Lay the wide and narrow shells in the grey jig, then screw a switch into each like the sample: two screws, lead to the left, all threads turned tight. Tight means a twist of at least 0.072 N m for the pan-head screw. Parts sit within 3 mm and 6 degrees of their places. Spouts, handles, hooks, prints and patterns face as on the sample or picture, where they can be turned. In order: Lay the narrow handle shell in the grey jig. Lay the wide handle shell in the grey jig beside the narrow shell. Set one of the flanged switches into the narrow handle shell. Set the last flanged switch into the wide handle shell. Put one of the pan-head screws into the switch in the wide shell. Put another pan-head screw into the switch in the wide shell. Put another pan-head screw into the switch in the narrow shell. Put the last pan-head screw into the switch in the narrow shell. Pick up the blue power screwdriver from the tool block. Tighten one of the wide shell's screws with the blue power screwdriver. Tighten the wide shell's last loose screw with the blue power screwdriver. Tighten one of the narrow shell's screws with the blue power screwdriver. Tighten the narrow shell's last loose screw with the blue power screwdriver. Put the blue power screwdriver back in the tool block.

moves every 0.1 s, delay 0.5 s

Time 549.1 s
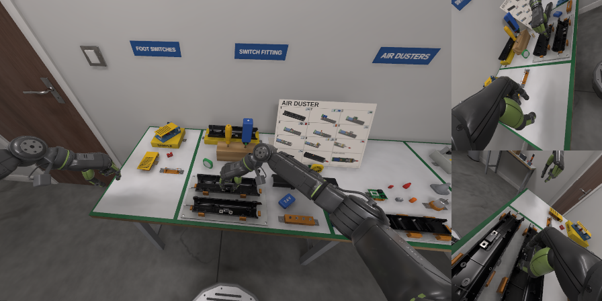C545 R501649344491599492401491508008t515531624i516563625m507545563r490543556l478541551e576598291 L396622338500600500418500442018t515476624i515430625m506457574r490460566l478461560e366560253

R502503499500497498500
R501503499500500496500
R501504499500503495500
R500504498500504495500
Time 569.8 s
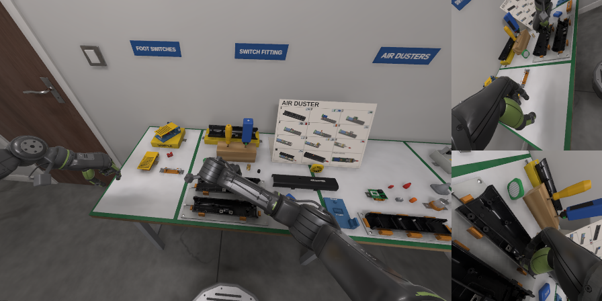C545 R505647346537592485509512599000t514536624i516556625m507544570r490541562l478539556e552605290 L397622338500600500418500442018t515476624i515430625m506457574r490460566l478461560e367560253

R501501499
R500501499
hold
R500500499
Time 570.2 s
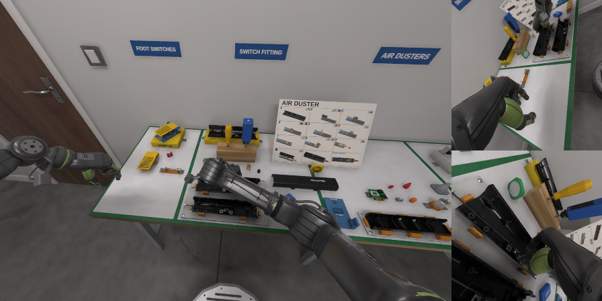C545 R505647346537592485509512599000t515536624i516556625m507544570r490541562l478539556e552606289 L397622338500600500418500442018t515476624i515430625m506457574r490460566l478461560e367560254

hold
R501500498
hold
R502500498
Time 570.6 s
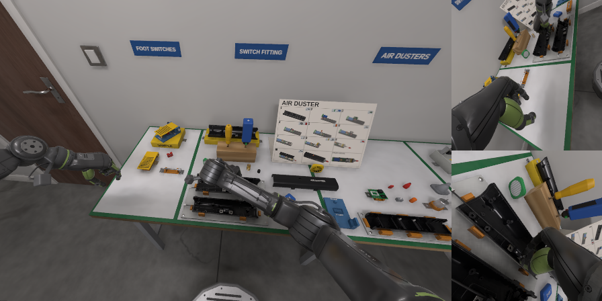C545 R505649346537592485509512599000t515536624i516556625m507544570r490541562l478539556e552606289 L397622338500600500418500442018t515476624i515430625m506457574r490460566l478461560e367560254

R502500499
R502501500
hold
hold
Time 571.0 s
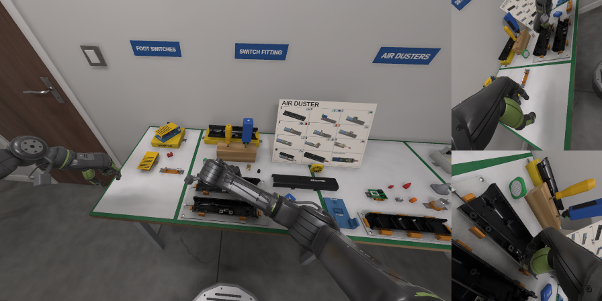C545 R505649345537592485509512599000t515536624i516556625m507544570r490541562l478539556e552606289 L397622338500600500418500442018t515476624i515430625m506457574r490460566l478461560e367560254

R500499499l501500500
hold
Rt500499500i500501500m500500504r500499504l500500503
Rt500500501m500500502r500499502l500500502
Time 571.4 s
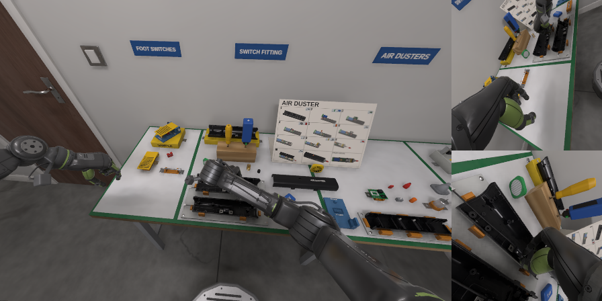C545 R505649346537592485509512599000t515536624i516556625m507544570r490541562l478540556e552606289 L397622338500600500418500442018t515476624i515430625m506457574r490460566l478461560e367561254

R501499499t500500501m499500500r499500500l501500500
Rt500501500m500500498r500501498l500500498
R500499499t500499500i499503501m500500502r500500502l500500502
R499499498i500501501m500500502r500500502l500500502
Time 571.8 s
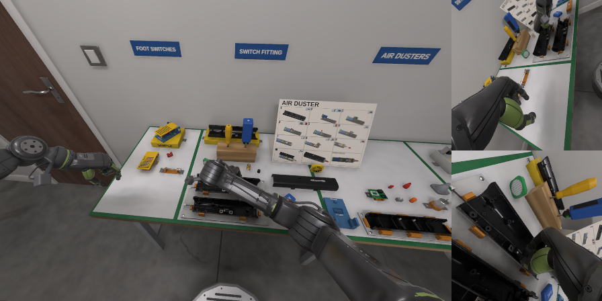C545 R505649346537592485509512599000t515538623i516554624m507544570r490541562l479540556e552606289 L397622338500600500418500442018t515476624i515430625m506457574r490460566l478461560e367561254

R499498497m500500502r500500502
R501499496i500500501m500500501r500500501
R502499497
R503499499
R503499500t500498501i500500499
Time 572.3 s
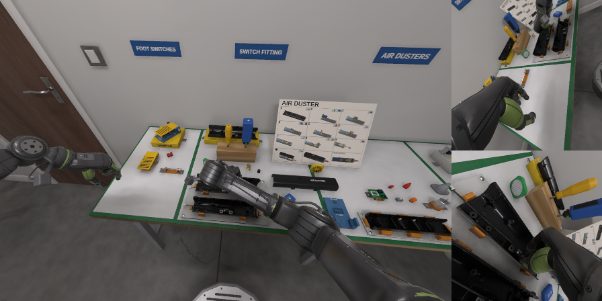C545 R505649346537592485509512599000t515538624i516556625m506544573r490540565l479539559e552606289 L397622338500600500418500442018t515476624i515430625m506457574r490460566l478461560e367560254

R502499501
Rt500498501
hold
hold
